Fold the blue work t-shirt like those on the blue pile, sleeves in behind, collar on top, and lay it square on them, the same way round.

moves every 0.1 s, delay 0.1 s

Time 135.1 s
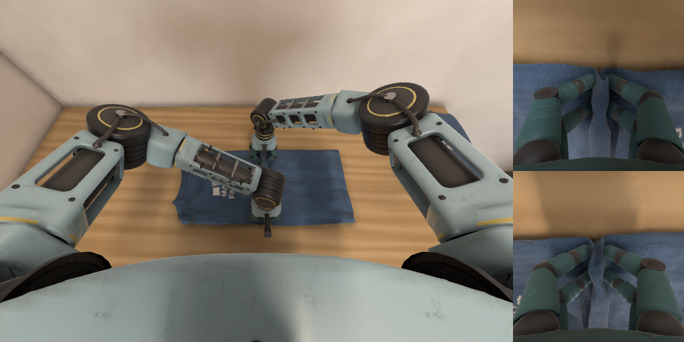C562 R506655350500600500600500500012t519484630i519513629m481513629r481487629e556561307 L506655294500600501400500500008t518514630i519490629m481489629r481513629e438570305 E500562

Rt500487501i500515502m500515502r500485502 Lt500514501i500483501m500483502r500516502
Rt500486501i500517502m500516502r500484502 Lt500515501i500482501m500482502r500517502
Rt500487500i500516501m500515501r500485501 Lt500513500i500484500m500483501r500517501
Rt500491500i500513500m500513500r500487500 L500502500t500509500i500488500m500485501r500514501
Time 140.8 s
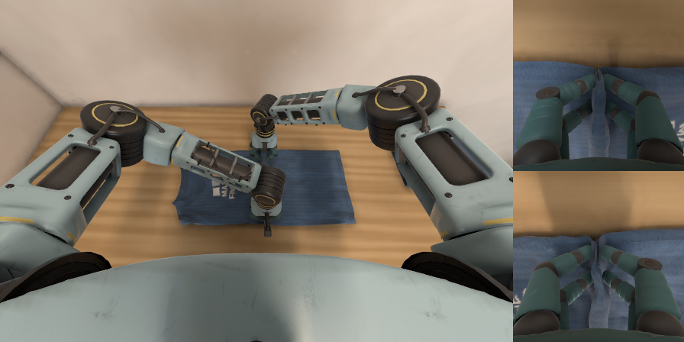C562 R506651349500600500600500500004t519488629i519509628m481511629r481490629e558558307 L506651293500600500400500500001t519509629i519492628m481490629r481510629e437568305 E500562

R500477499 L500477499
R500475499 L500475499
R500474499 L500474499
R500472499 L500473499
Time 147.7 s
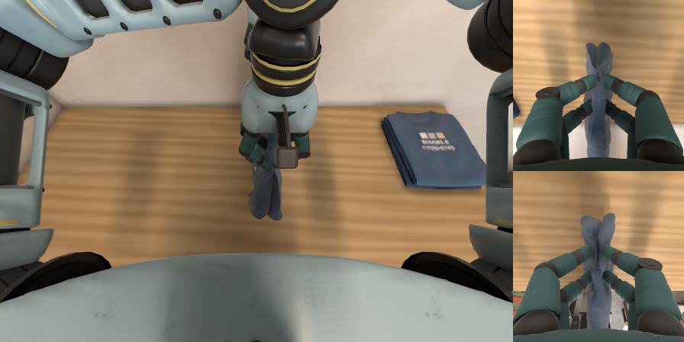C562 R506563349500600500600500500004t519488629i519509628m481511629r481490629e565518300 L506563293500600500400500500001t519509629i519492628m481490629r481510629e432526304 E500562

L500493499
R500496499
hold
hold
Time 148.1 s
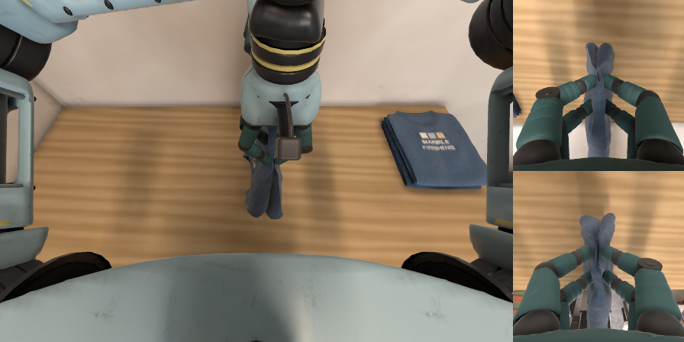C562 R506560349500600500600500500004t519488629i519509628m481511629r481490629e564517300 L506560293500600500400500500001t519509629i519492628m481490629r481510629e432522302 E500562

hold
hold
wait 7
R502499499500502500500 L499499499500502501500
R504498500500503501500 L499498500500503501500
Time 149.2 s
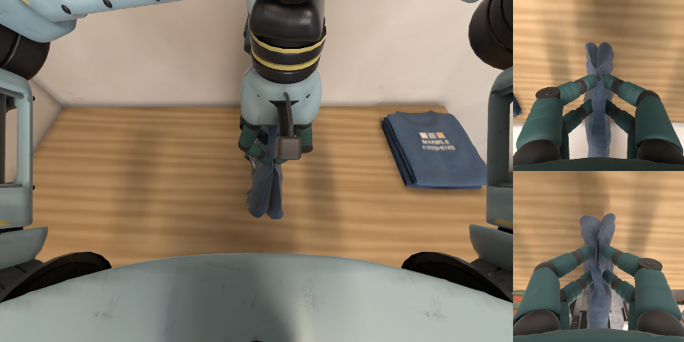C562 R506560349500600500600500500004t519488629i519509628m481511629r481490629e564517300 L506560293500600500400500500001t519509629i519492628m481490629r481510629e432522302 E500562

R507498501500505501500 L498497501500505502500
R508497502500505502500 L498497503500506502500
R510497503500506503500 L498497504500507503500e502497499
R511496503500507503500 L498497505500507503500e501494497
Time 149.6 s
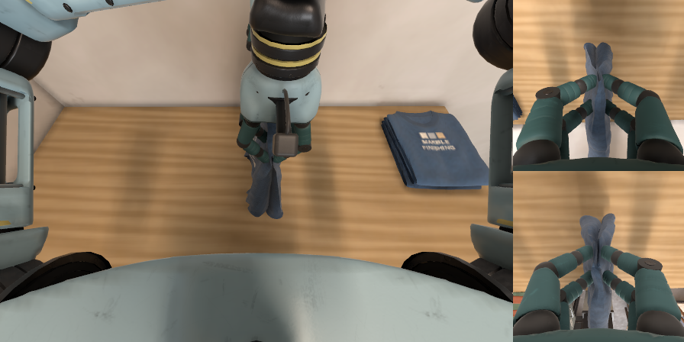C562 R508560350499600500600501496004t519488629i519509628m481511629r481490629e565517300 L505560294499600500400499504001t519509629i519492628m481490629r481510629e432522302 E500562

R513496504500509503500e510498497 L497496505501508503500e501491496
R514496504501509503500 L496496506501509504500e500491496
R516495505501510504500 L496495507501510504500e501490496
R516495505501511504500 L496496508501511504500e501490495
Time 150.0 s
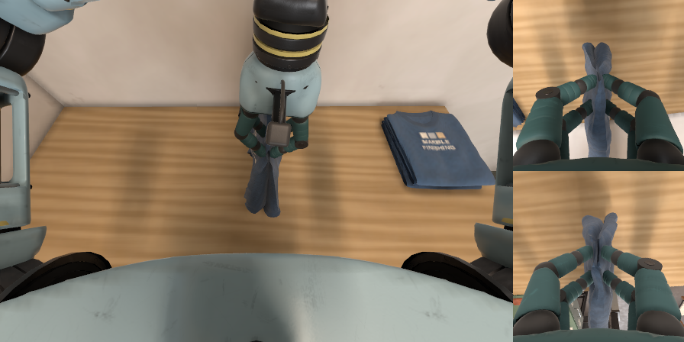C562 R511559351496600500599504488004t518488629i519509628m481511629r481490629e568516299 L504559296495600500401495512000t519509629i519492628m481490629r481510629e432519301 E500562

R518495506501512505500 L496495510501512504500e501488494
R518495506501512505500 L496495511501512504500e501490495
R519495506501513505500 L495495513502513505500e502488494
R520495506502514505500 L495495514502513505500t499475484e502488493
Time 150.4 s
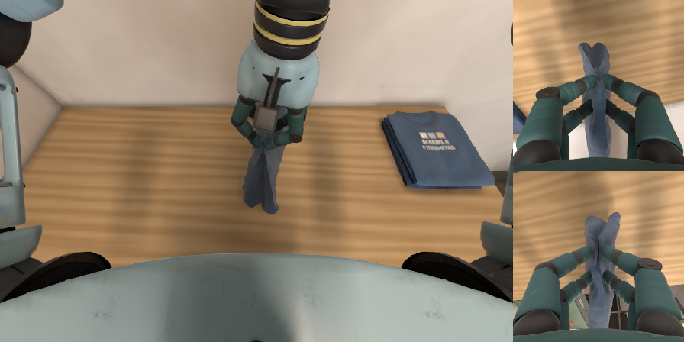C562 R516558353491600502597509476004t518488629i519509628m481510629r481490629e573516298 L503558299491600502403491524000t519509629i519492628m481490629r481510629e433516300 E500562

R521495506502515505500 L494495516502514505500e503489494
R522494506502515505500 L494495517502515505500e503489493
R522494507502515505500 L494495519503515506500e503488493
R521494507503515505500r500539470 L495495520503516506500e504490494
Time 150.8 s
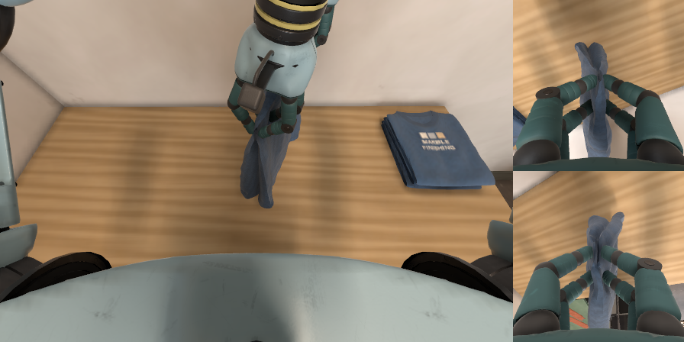C562 R522557356486599505592515463004t518488629i519508628m481510629r481490629e579516296 L501556304487599505408486537000t519509629i519492628m481491629r481510629e433513298 E500562

R522494507503516505500 L495494522504516506500e504489493
R522495507503517505500m500462470 L495495523504517506500e504489493
R522495508503517505500 L495495525504517505500e504491494
R522495508504517505500 L495495526504517505500
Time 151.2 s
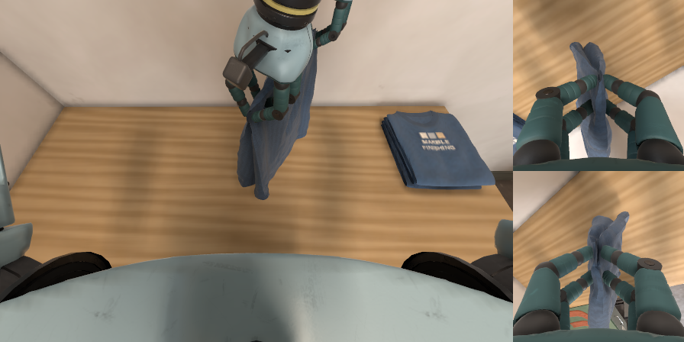C562 R529555358482598511583521449004t518489629i519508628m481510629r481490629e585516293 L500555311482598511417479551000t519509629i519493628m481491629r481510629e434509296 E500562

R522495508504517505500 L495495528505517505500
R521495507505518505500 L495496529505517505500
R520496507505518505500t501526484 L496496531506517505500
R520496507505518505500 L496496532506518505500
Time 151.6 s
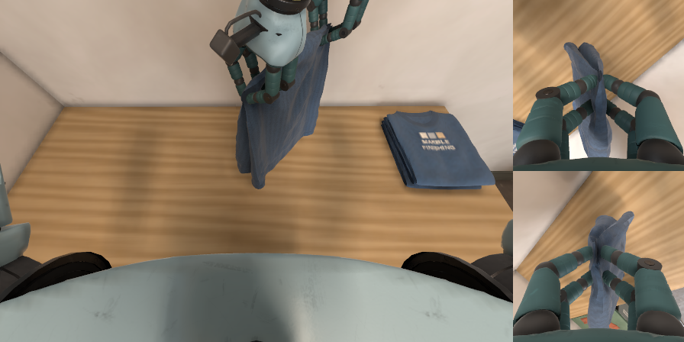C562 R536554361480596518572527436004t518489629i519508628m481510629r481491629e590516290 L499554320479596518428473564000t519509628i519493628m481491629r481510629e435508295 E500562

R519496508505517505500 L497496533506518505500
R518496508505517504500 L497496533506518504500
R517496508506517504500 L498497534506517504500
R517496508506517504500 L498497534506517504500e502503502
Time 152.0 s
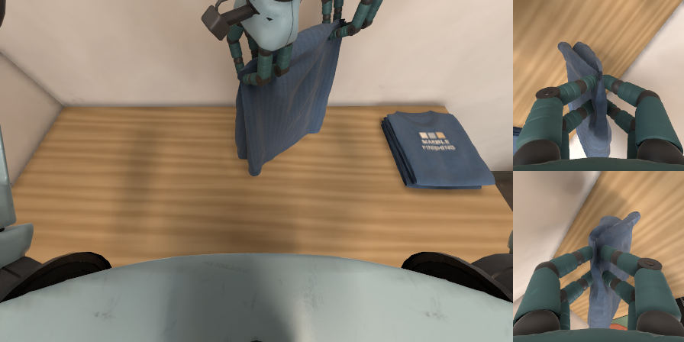C562 R542553364479594527558534426003t518489629i519508628m481510629r481491629e595517287 L498553330479594527443466574000t518509628i519492628m481491628r481510629e436510296 E500562

R516496508506517503500 L499497535506517503500e502503502
R515497507506517503500 L499497535506516503500e502503502
R513497507505516503500 L500498535506516503500e502504503
R512498508506516503500 L500498535507516502500
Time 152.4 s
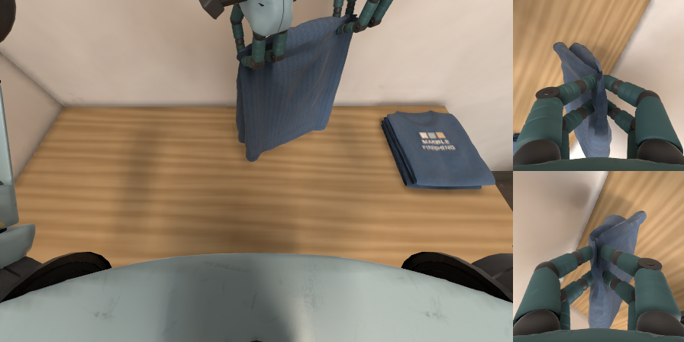C562 R547552367481591536543541419003t518489628i519508628m481510629r481491629e599517285 L498552341481592535458460581000t518509628i519492628m481491628r481510629e436511297 E500562

R511497508505515502500 L501498534507515502500
R510498508506515502500 L501498534506515501500
R509498507505514501500 L501498533506514501500
R508498507505514501500 L501498532506513501500
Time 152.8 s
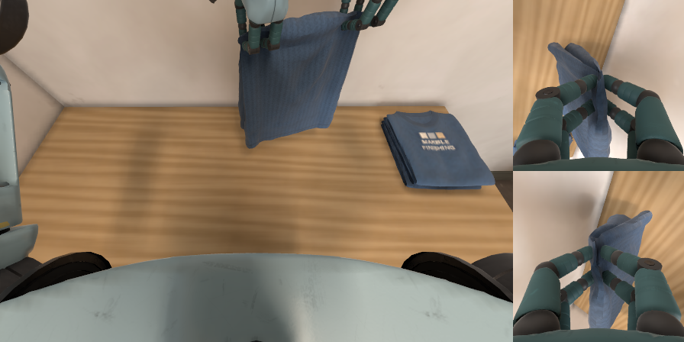C562 R551552370485589544528546416003t518489628i519508628m481510629r481491629e600517283 L498552352485589544472454584000t518509628i519492628m481491628r481510629e437512298 E500562

R508498507505513501500 L502499531506513501500
R507498506505512501500i500464471 L502499529505512501500
R506498506505511501500 L502499528505512500500
R505498506505511501500 L502499526505511500500
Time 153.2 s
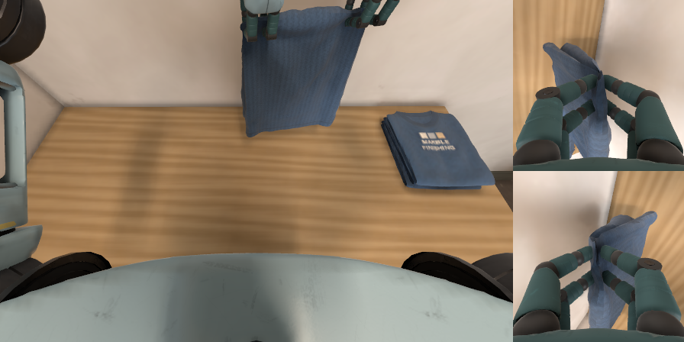C562 R554551373491586550516551415003t518489628i519508628m481510629r481491629e601517282 L499551363490586550484449585000t518509628i519492628m481491628r481510629e438515299 E500562

R504499506504510501500 L502499524505510500500
R503499505504509500500m500462470 L502499522504509500500
R503499505503508500500 L501499520504508500500
R502499504503507500500e494495502 L502499518504507500500
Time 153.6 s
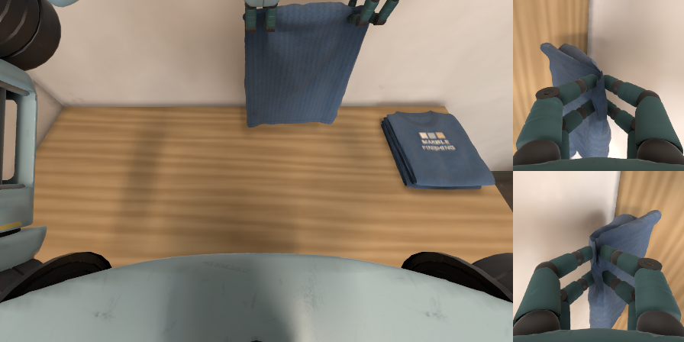C562 R556551375495584554507554416003t518489628i519508628m481510629r481492629e600516282 L500551371495584554493446584000t518508628i519492628m481491628r481510629e439517301 E500562

R502499504502506500500 L501499515503506500500
R501499503502506500500 L501499513503505500500
L500499508
hold
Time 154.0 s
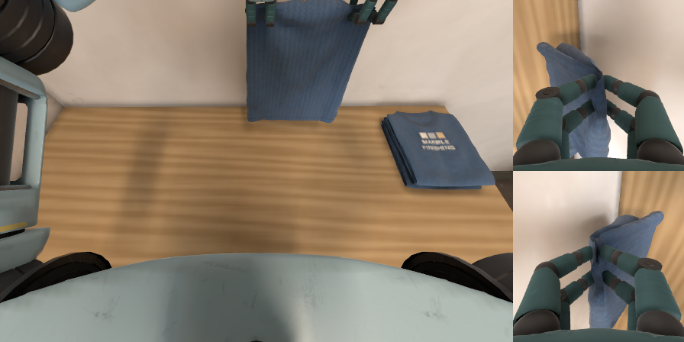C562 R557551377499583556501556417003t518489628i519508628m481510629r481492629e599515282 L501551376499583556499443583000t518508628i519492628m481491628r481510629e440519301 E500562

hold
hold
hold
hold
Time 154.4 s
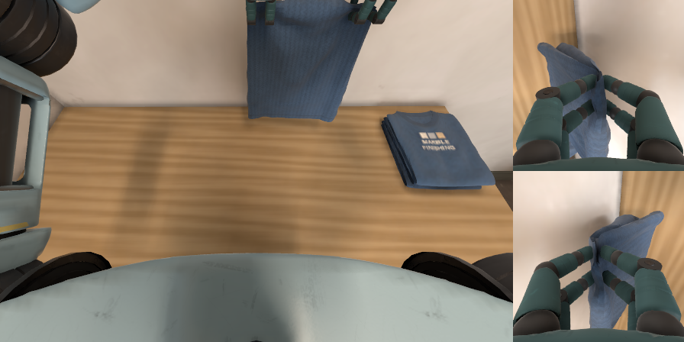C562 R557551377500582557499557418003t518489628i519508628m481510629r481492629e599514282 L501551378500582557500443582000t518508628i519492628m481491628r481510629e440519301 E500562

hold
R498499498 L498499498
hold
hold
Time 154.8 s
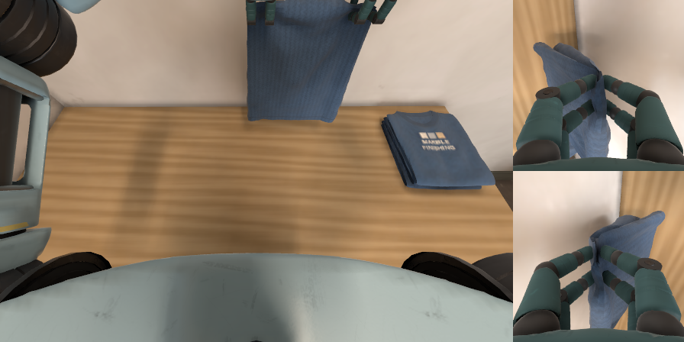C562 R557551377501582557499557418003t518489628i519508628m481510629r481492629e599514282 L501551378500582557500443582000t518508628i519492628m481491628r481510629e440519301 E500562

L498499498
hold
hold
hold
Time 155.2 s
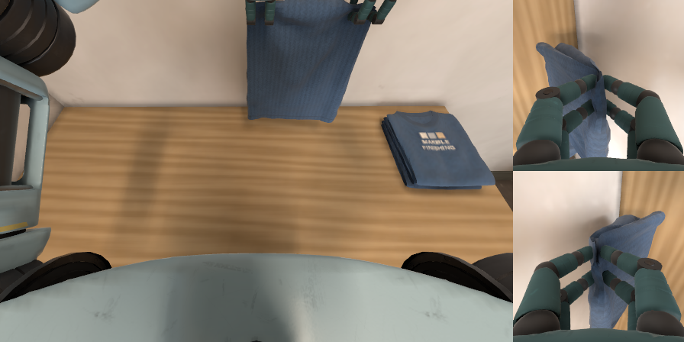C562 R557551377501582557500557418003t518489628i519508628m481510629r481492629e599514282 L501551378500582557500443582000t518508628i519492628m481491628r481510629e440519301 E500562

hold
hold
hold
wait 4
B500496500
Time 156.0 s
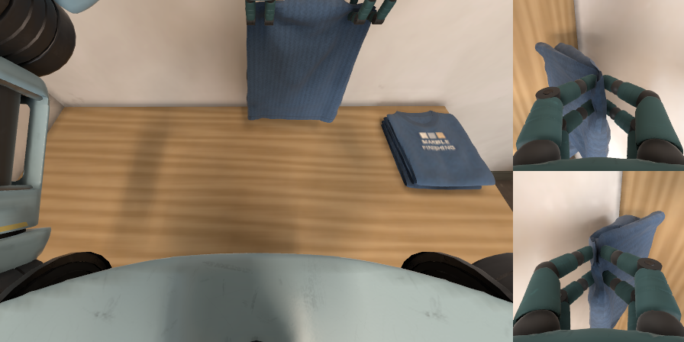C562 R557551377501582557500557418003t518489628i519508628m481510629r481492629e599514282 L501551378500582557500443582000t518508628i519492628m481491628r481510629e440519301 E500562

B500490500
L500499498500501500500 B500483500
B500477500
B500471499
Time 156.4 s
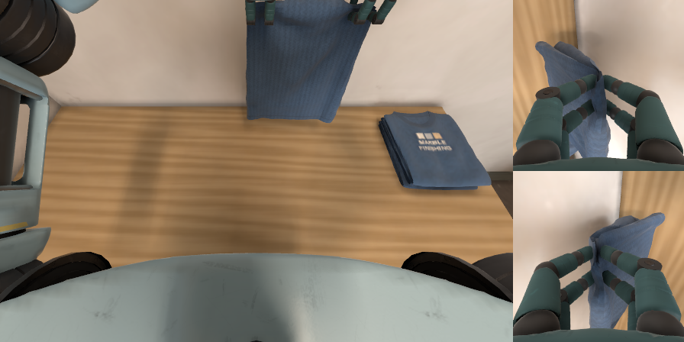C562 R557551377501582557500557418003t518489628i519508628m481510629r481492629e599514282 L501551378500582557500443582000t518508628i519492628m481491628r481510629e440519301 E500562

B500464499
B500458499
B500453500
B500449499
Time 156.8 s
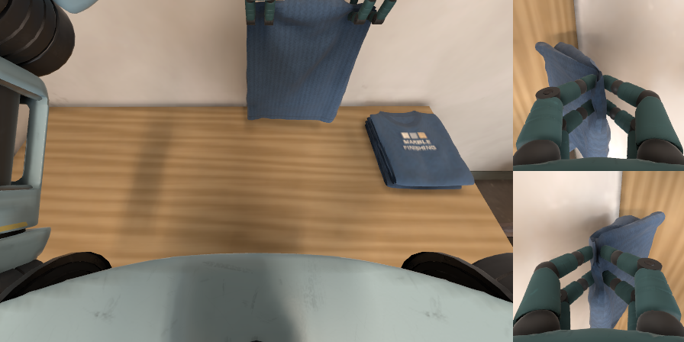C562 R557551377501582557500557418003t518489628i519508628m481510629r481492629e597514282 L501551378501582557501443582000t518508628i519492628m481491628r481510629e438519301 E500562

B500445499
B500441499
R500499498 B500437499
B500435499
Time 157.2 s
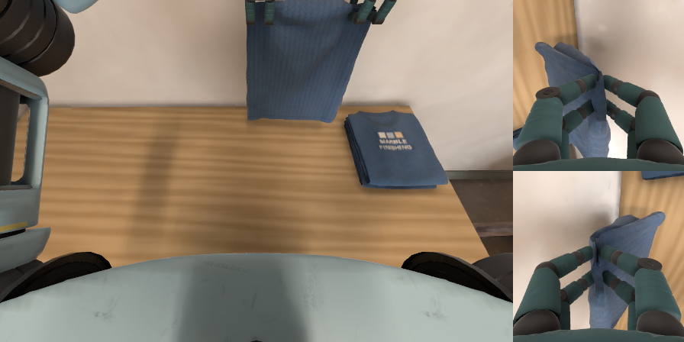C562 R557551377501582557500557418003t518489628i519508628m481510629r481492629e596514282 L501551378500582557501443582000t518508628i519492628m481491628r481510629e437519301 E500562

B500433499
B500432499
B500431499
B500432499
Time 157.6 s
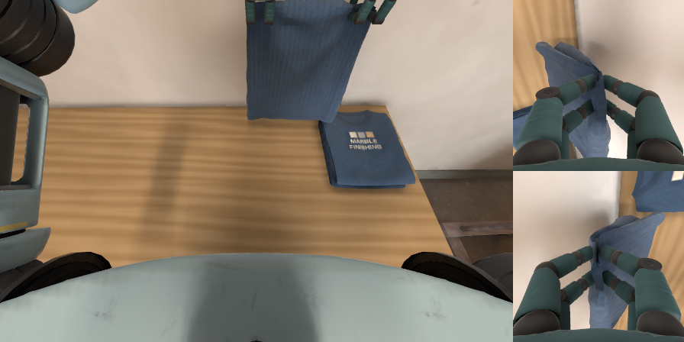C562 R557551377501582557500557418003t518489628i519508628m481510629r481492629e595514282 L501551378500582557501443582000t518508628i519492628m481491628r481510629e436519301 E500562

B500433499
B500435499
B500437499
B500440499
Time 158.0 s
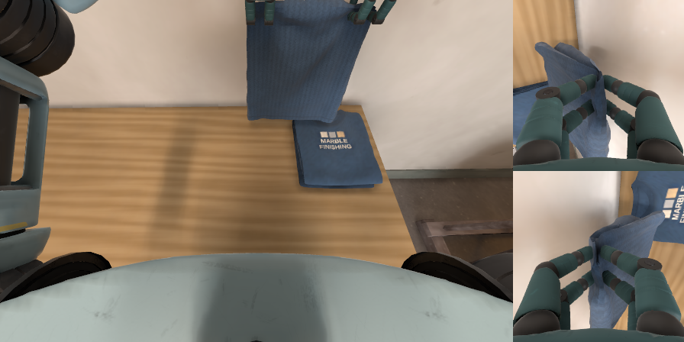C562 R557551377500582557499557418003t518489628i519508628m481510629r481492629e595514282 L501551378500582557501443582000t518508628i519492628m481491628r481510629e436519301 E500562

B500443499
B500447499
B500452500
B500458500
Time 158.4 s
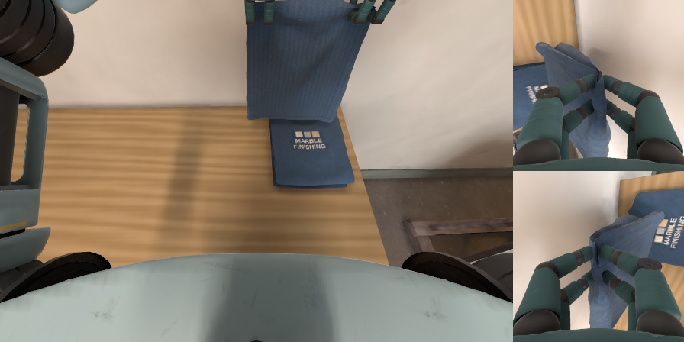C562 R556551377500582557499557418003t518489628i519508628m481510629r481492629e596514282 L501551378500582557501443582000t518508628i519492628m481491628r481510629e436519301 E500562

B500463499
B500469499
B500475500
B500482500
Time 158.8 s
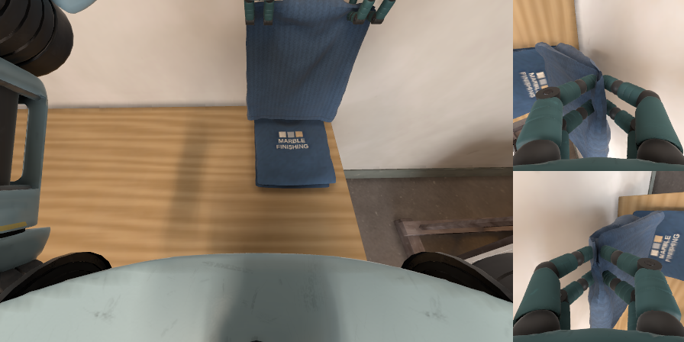C562 R556551377500582557499557418003t518489628i519508628m481510629r481492629e597514282 L501551378500582557501443582000t518508628i519492628m481491628r481510629e437519302 E500562

B500488500
hold
hold
hold
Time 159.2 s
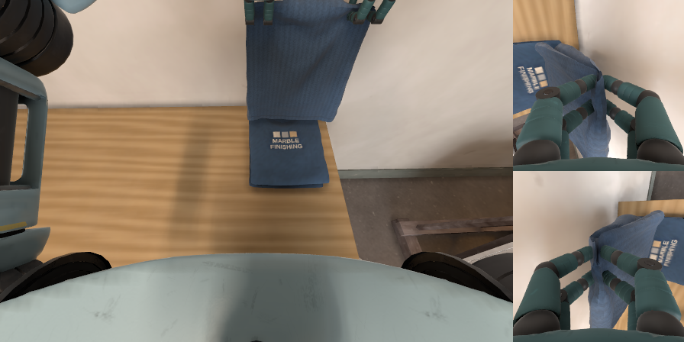C562 R556551377500582557499557418003t518489628i519508628m481510629r481492629e598514282 L501551378500582557501443582000t518508628i519492628m481491628r481510629e438519301 E500562

hold
hold
hold
hold
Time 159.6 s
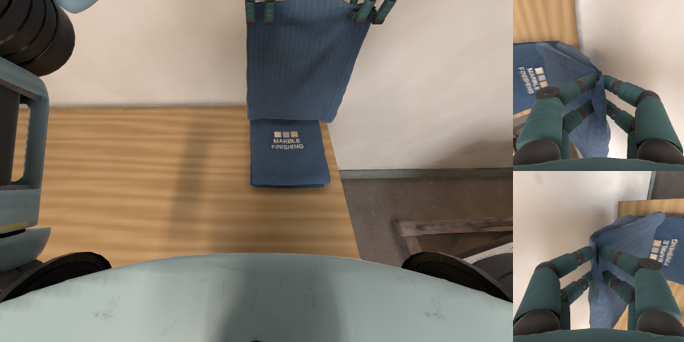C562 R557551377501582557500557418003t518489628i519508628m481510629r481492629e599514282 L501551378500582557501443582000t518508628i519492628m481491628r481510629e440519301 E500562

hold
hold
hold
hold
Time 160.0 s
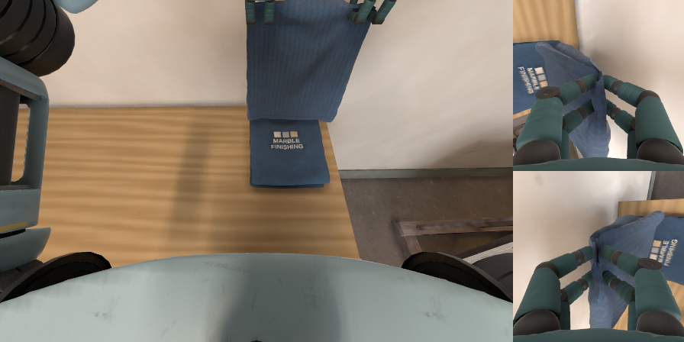C562 R557551377501582557500557418003t518489628i519508628m481510629r481492629e599514282 L501551378500582557501443582000t518508628i519492628m481491628r481510629e440519301 E500562

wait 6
R499499499 L498499499
R499499501501500500500 L498499501501500500500
R498499504502500500500 L498499503
R498500506503500500500 L498500506503499500500
R497500509504500501500 L498500509504499500500
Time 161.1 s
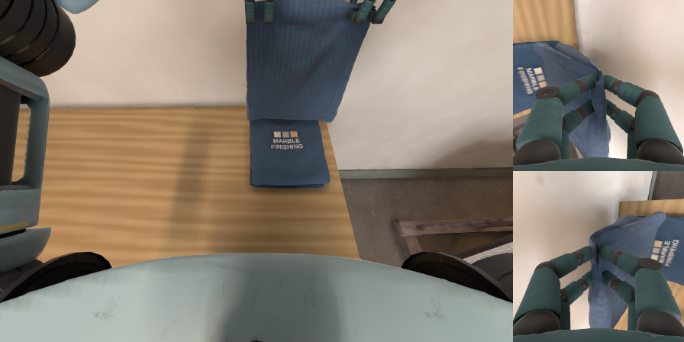C562 R557551378501582558500558418003t518489628i519508628m481510629r481492629e599514283 L501551378500582558501442582000t518508628i519492628m481491628r481510629e440519302 E500562

R497500512505500501500 L497500512505499500500
R497501515506500500500 L497501514505500500500
R497501517507500500500 L497502516506500500500
R497503519507500500500 L497503517507500500500
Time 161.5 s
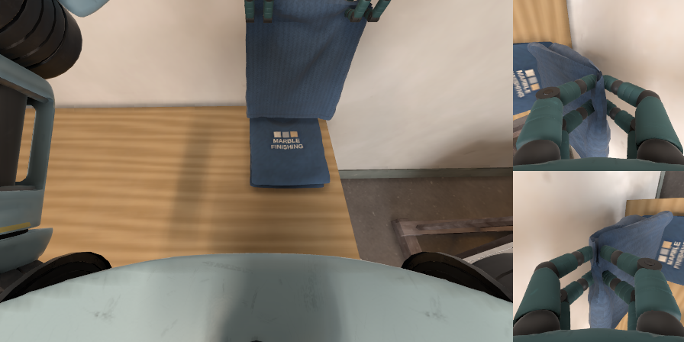C562 R556551382500579562500562421003t518489628i519508628m481510629r481492629e598515284 L501551382500579561500439579000t518508628i519492628m481491628r481510629e441520302 E500562

R497503520507499500500 L497503519507499500500
R497504520507499500500 L496504519507499500500
R497505520507499500500 L496505519507499500500
R497506520507500500500 L497506519508500500500
